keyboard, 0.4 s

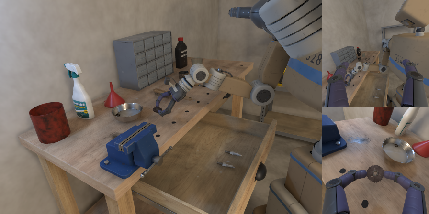R -51 428 864, -78 63 -3, -18 -17 97, 35, tips 0 -26 130, 0 25 131. L 213 42 465, 30 7 95, 95 9 -30, 126, tips 0 75 146, 0 -74 147. Camera 656, -4 43 90, 100 8 0

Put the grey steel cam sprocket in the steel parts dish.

R> a75 r8 w45 k4 e9 l4 x14
